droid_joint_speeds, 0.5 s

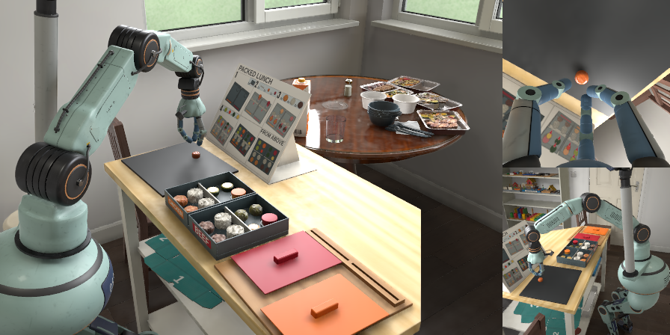R joints -59 45 68 -10 62 -58, 308 533 76, 0 0 -100, -51 86 0, 19, tips 0 -34 147, 8 5 147, -8 5 147. Torso joints 205. Base. Camera 196 -1033 752, 18 88 -45, 98 -20 0

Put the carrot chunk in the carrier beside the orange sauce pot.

[0.00, 0.05, -0.03, 0.01, -0.02, 0.07, 0.85, 0.000, -0.003, 0.002, 0.004, 0.002, 0.001, -0.004, 0.002, 0.000, 0.000, 0.000, 0.000, 0.000]
